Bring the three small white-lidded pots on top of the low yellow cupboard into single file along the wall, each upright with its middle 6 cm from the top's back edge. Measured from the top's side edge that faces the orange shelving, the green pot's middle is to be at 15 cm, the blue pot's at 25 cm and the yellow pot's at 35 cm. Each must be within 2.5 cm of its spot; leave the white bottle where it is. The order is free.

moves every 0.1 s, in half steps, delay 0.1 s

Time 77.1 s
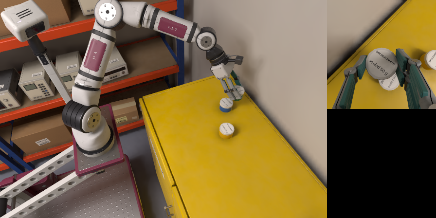C550 R561662406552580469449500414053e445594441

R509542567503492499500
R507544545503494499500
R502538522
R498528506
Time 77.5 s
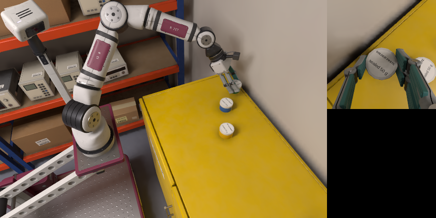C550 R564671422554580473455500411053e447600447

R498512499500500500500
hold
hold
hold
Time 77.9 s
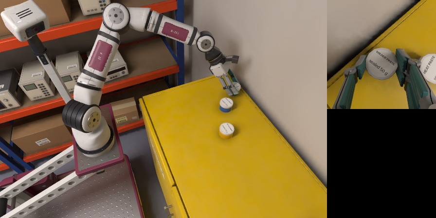C550 R564675423554580473456500410053e448602448

hold
hold
R499496497
hold
R499496497
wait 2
R499504497
R499512497
R498514499
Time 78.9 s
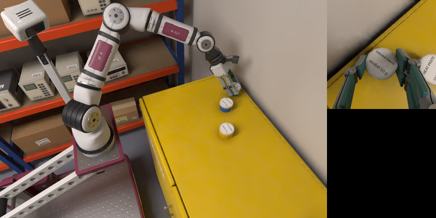C550 R564676423554580473456500410053e448602448

R498508499
hold
hold
R499500497500500500531
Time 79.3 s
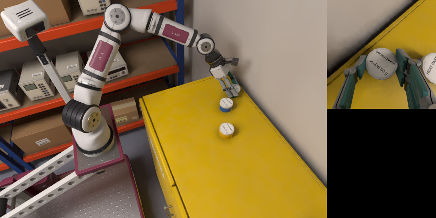C550 R564678423554580473456500410053e448603448

hold
R499498497
hold
hold
